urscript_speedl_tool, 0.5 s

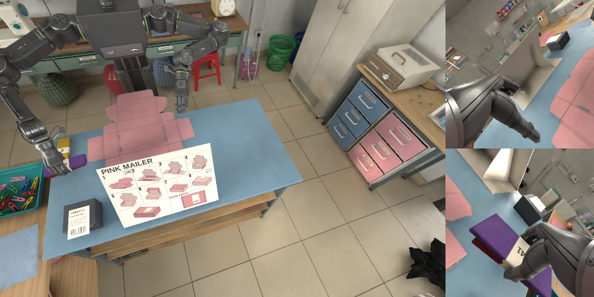R -661 887 442, -1 100 0, 51 0 -86, 51, tips 13 4 105, 18 68 106, 3 68 105, -10 67 102, -23 65 91. L -157 725 694, -1 98 -21, 2 21 98, 81, tips 13 10 103, 18 -89 104, 3 -90 105, -11 -90 102, -24 -88 86. Base. Camera 1777, 5 84 54, 100 -6 0

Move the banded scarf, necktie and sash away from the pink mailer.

speedl(in_tool([-0.007, -0.071, -0.003, 0.00, 0.00, -0.63]), a=5) # right
rq_move(140) # right
set_thumb([0.000, 0.000, 0.000]) # right
set_index([0.000, 0.000, 0.000]) # right
set_middle([0.000, 0.000, 0.000]) # right
set_ring([0.000, 0.000, 0.000]) # right
set_little([0.000, 0.000, 0.000]) # right
speedl(in_tool([0.000, -0.001, 0.000, 0.00, 0.00, 0.00]), a=5) # left
rq_move(0) # left
set_thumb([0.000, 0.000, 0.000]) # left
set_index([0.000, 0.000, 0.000]) # left
set_middle([0.000, 0.000, 0.000]) # left
set_ring([0.000, 0.000, 0.000]) # left
set_little([0.000, 0.000, 0.000]) # left
set_base([0.000, 0.000, 0.000])
